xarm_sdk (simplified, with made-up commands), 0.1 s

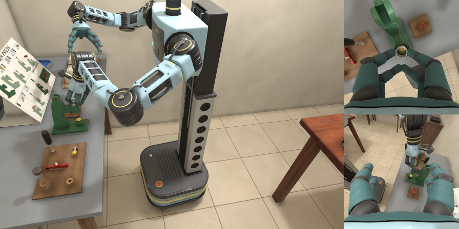R 421 -141 1102, -7 89 -46, 98 16 15, 112, tips 19 -66 131, 19 66 131, -19 66 131, -19 -66 131. L 491 41 940, 29 -14 -95, -51 -86 -3, 19, tips 18 17 130, 19 -18 131, -19 -6 127, -19 5 126. Base. Camera 352 908 1574, -25 -71 -66, -95 30 4
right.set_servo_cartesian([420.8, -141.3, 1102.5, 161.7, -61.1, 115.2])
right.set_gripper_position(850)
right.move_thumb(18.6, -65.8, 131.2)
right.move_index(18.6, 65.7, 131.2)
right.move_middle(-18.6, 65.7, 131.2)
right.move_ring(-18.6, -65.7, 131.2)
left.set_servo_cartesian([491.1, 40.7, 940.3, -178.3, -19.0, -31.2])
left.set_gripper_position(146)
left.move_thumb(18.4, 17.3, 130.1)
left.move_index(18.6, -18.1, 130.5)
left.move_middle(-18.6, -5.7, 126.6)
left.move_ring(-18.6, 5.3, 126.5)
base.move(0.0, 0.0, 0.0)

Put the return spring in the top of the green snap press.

right.set_servo_cartesian([421.0, -141.7, 1102.4, 161.7, -61.1, 115.2])
left.set_servo_cartesian([493.7, 39.2, 940.0, -178.6, -13.8, -31.2])
left.set_gripper_position(34)
left.move_thumb(18.5, 0.5, 123.5)
left.move_index(18.6, 8.2, 118.6)
left.move_middle(-18.6, 7.1, 119.8)
left.move_ring(-18.6, -6.4, 119.9)
base.move(0.2, 0.3, 0.0)
